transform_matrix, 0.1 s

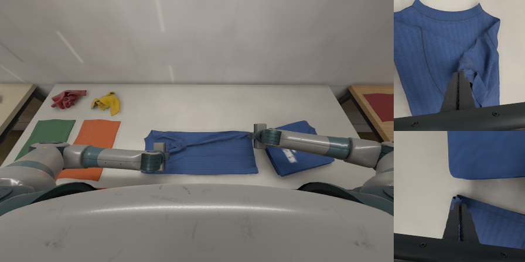R 497 -329 856, 48 0 -88, -88 1 -48, 3. L 376 174 874, 44 0 -90, 90 -1 44, 2. Base. Head 0 62. Camera 118 -1 1627, 47 0 -88, 0 -100 0
right matrix: -0.008 -0.879 0.477 0.497 -1.000 0.008 -0.003 -0.329 -0.001 -0.477 -0.879 0.856; gripper: 0.003
left matrix: 0.004 0.899 0.439 0.376 1.000 -0.005 0.001 0.174 0.003 0.439 -0.899 0.874; gripper: 0.002
base: 0.000 0.000 0.000
head: 0.000 1.082

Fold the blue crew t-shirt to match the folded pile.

right matrix: -0.008 -0.860 0.510 0.494 -1.000 0.008 -0.003 -0.328 -0.002 -0.510 -0.860 0.851; gripper: 0.001
left matrix: 0.004 0.872 0.489 0.368 1.000 -0.006 0.002 0.175 0.004 0.489 -0.872 0.861; gripper: 0.001
